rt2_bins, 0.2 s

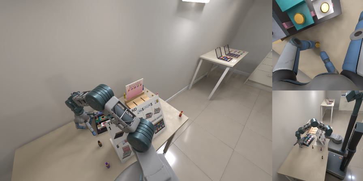R 584 290 48, 0 0 -100, -39 92 0, 27, tips 0 -23 157, 124 0 138, 0 23 158, -124 0 138. Base. Camera 17 126 759, 70 -33 -63, -43 -90 0

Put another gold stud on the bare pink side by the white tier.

0 128 128 127 128 128 128 212 128 128 128 128 128 128 128 128 128 128 128 128 128 128 128
